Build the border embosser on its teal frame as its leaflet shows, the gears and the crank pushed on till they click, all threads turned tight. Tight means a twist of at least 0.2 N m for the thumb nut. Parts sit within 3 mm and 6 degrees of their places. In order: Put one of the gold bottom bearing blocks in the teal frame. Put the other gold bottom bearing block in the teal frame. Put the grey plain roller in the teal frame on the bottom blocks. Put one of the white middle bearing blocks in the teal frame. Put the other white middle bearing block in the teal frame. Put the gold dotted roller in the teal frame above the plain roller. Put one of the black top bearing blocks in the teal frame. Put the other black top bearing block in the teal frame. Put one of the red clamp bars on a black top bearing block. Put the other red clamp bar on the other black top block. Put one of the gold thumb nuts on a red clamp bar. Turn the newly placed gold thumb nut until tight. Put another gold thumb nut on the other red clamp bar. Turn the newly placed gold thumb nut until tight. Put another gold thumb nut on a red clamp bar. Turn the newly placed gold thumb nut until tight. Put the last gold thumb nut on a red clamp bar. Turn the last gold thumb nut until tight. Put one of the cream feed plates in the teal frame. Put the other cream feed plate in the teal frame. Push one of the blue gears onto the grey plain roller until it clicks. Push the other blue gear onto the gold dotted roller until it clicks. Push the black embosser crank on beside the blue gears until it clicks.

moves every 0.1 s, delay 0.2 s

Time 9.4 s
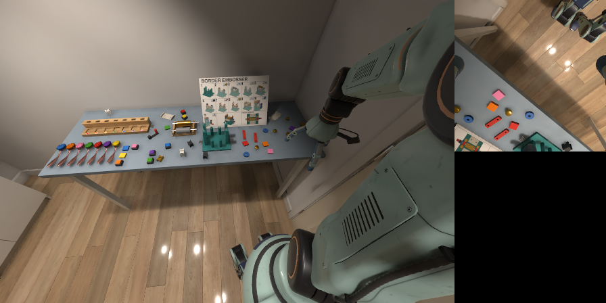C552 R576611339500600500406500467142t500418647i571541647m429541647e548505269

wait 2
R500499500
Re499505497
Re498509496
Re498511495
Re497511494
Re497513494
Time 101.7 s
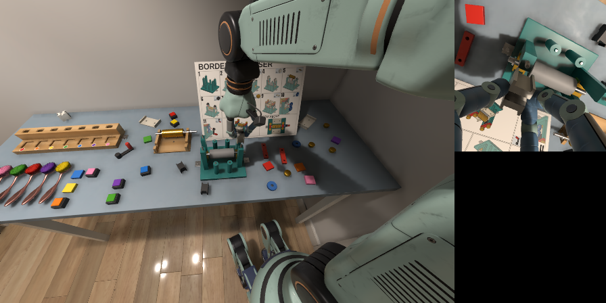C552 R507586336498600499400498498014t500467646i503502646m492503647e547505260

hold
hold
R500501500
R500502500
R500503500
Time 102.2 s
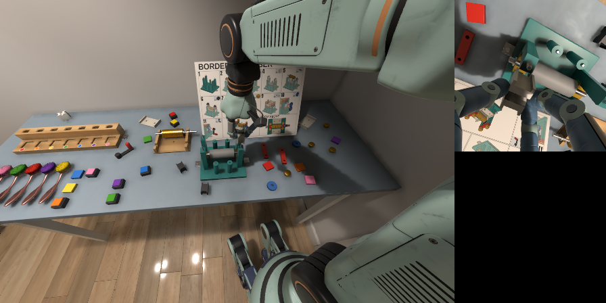C552 R507587336498600499400498497014t500467646i503502646m492503647e547505260

R500503500
R500503500
R500503499
R500503499
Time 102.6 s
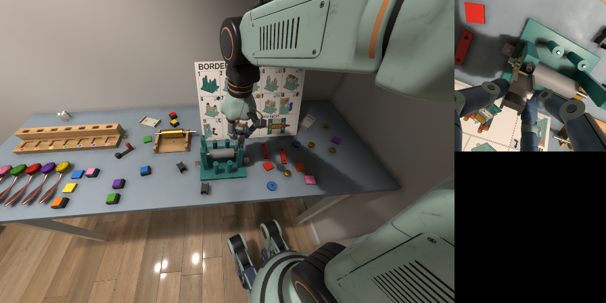C552 R507588336498600499400498497014t500467646i503502646m492503647e547505260

R500501500
hold
hold
R500507500
R500514500
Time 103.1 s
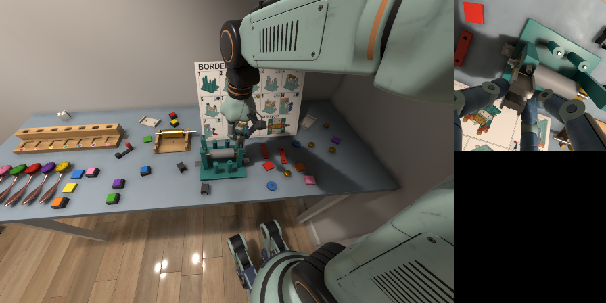C552 R507589336498600499400498497014t500467646i503502646m492503647e547505260

R500519500501499500500
R500521500
R500519500500500500500
R500515500
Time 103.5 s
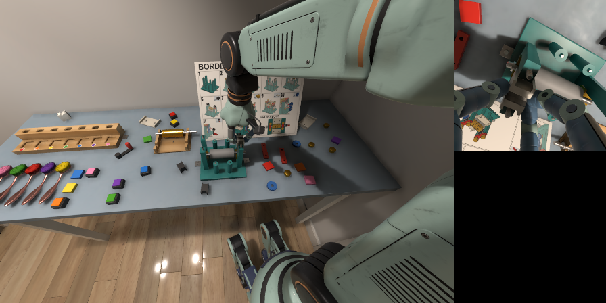C552 R507596336498600500400498496014t500467646i503502646m492503647e546505262

R500511500
R500508500
R500506500
R500505501
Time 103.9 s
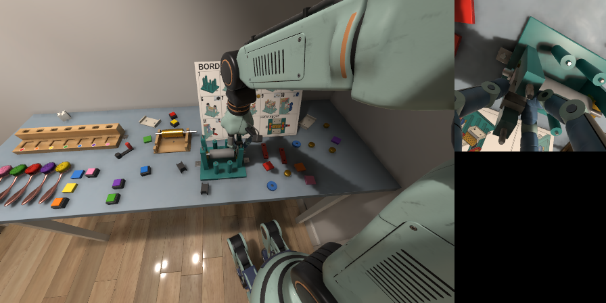C552 R507602336498600499400498496014t500467646i503502646m492503647e545506264

hold
hold
hold
Rt500505499i493496496m507497496
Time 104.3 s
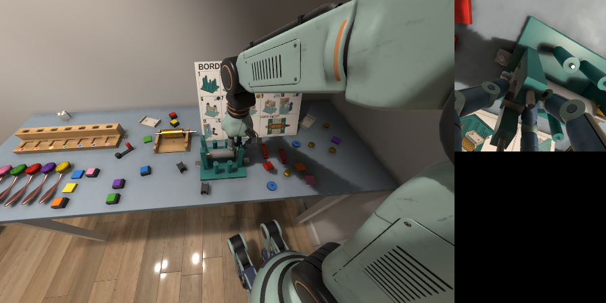C552 R507603336498600500400498496015t500467647i504502647m492504647e545506264

Rt500502500i498499499m503499499
Rt500499500i501501500m499501500
Rt500497500i503502500m497502500
Rt500495500i504502500m496502500
Rt500483500i526515499m478513500
Rt500486500i530517499m478514500
Rt500494500i523513500
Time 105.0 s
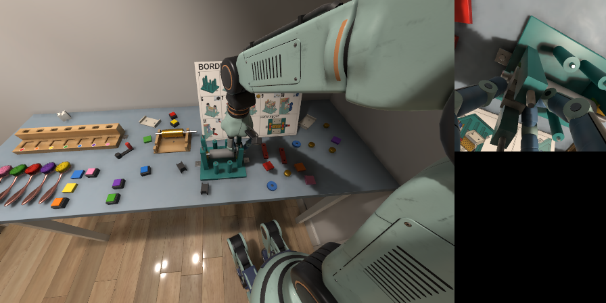C552 R507603336498600500400498496040t500456647i516509647m481510647e545506264

Rt500504500
Rt500508500
Rt500509500
hold
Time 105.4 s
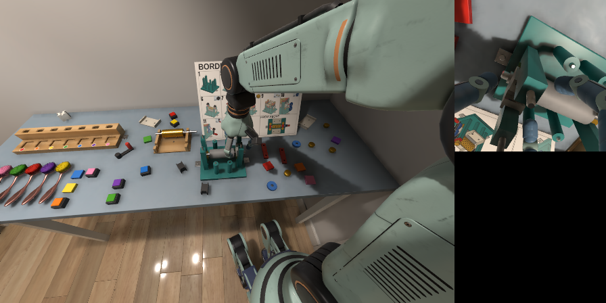C552 R507603336498600500400498496063t500456647i533519647m468519647e545506264

R500498500
R500490499
R500480499
R500471500
